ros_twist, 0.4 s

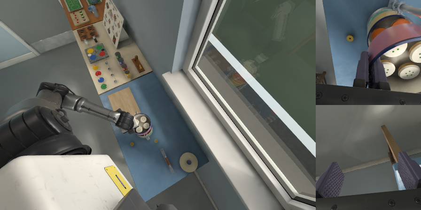R -288 -111 166, 0 0 -100, 42 91 0, 94. L 185 264 214, 0 0 -100, 95 -31 0, 5. Base. Head 46 69. Camera 198 40 1002, 25 26 -93, 72 -69 0

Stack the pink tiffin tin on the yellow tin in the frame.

right_twist: {linear: {x: 0.000, y: 0.000, z: 0.000}, angular: {x: 0.00, y: 0.00, z: 0.00}}
right_gripper: {position: 0.094}
left_twist: {linear: {x: 0.000, y: 0.000, z: -0.060}, angular: {x: 0.00, y: -0.01, z: 0.00}}
left_gripper: {position: 0.000}
cmd_vel: {linear: {x: 0.000, y: 0.000}, angular: {z: 0.000}}
head: {pan: 0.00, tilt: 0.00}
